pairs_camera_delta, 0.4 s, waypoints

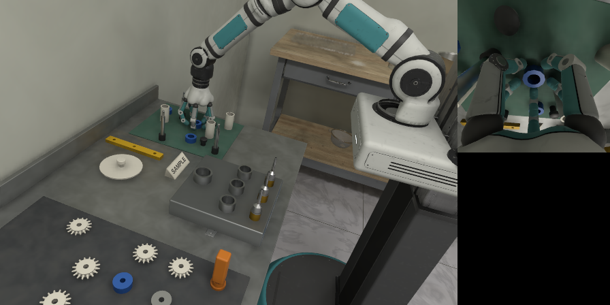R -121 -112 1271, -15 83 55, 44 55 -71, 51, tips 0 -33 147, 32 -10 147, 20 27 147, -20 27 147, -32 -10 147. Base. Camera 638, 15 -83 -54

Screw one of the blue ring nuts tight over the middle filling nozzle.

position x=+0 y=+0 z=+0 grip=-28 thumb thumb_x=+0 thumb_y=+10 thumb_z=+0 index index_x=-8 index_y=+3 index_z=+0 middle middle_x=-6 middle_y=-7 middle_z=+0 ring ring_x=+5 ring_y=-7 ring_z=+0 little little_x=+8 little_y=+2 little_z=+0
